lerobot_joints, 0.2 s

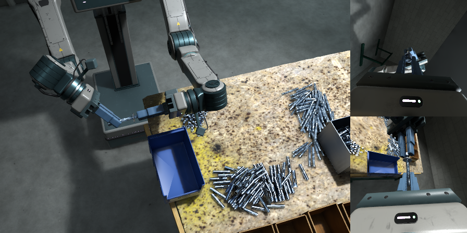R joints 62 -6 81 33 -98 101, 787 -61 1278, 53 61 -59, 77 -5 64, 8. L joints 66 -2 51 85 -91 -133, 789 11 1282, 0 -100 -7, 34 -6 94, 15. Torso joints 800. Camera 1210 -16 1999, -48 14 -87, 27 96 0
{"right_j1.pos": 62.2, "right_j2.pos": -6.0, "right_j3.pos": 81.0, "right_j4.pos": 32.6, "right_j5.pos": -98.2, "right_j6.pos": 100.9, "right_grip.pos": 7, "left_j1.pos": 66.4, "left_j2.pos": -1.9, "left_j3.pos": 50.6, "left_j4.pos": 85.1, "left_j5.pos": -90.6, "left_j6.pos": -133.5, "left_grip.pos": 14, "t1.pos": 800.0}

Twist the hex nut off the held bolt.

{"right_j1.pos": 62.2, "right_j2.pos": -6.0, "right_j3.pos": 81.0, "right_j4.pos": 32.7, "right_j5.pos": -98.3, "right_j6.pos": 100.8, "right_grip.pos": 0, "left_j1.pos": 66.3, "left_j2.pos": -1.9, "left_j3.pos": 50.9, "left_j4.pos": 85.0, "left_j5.pos": -90.6, "left_j6.pos": -97.9, "left_grip.pos": 0, "t1.pos": 800.0}
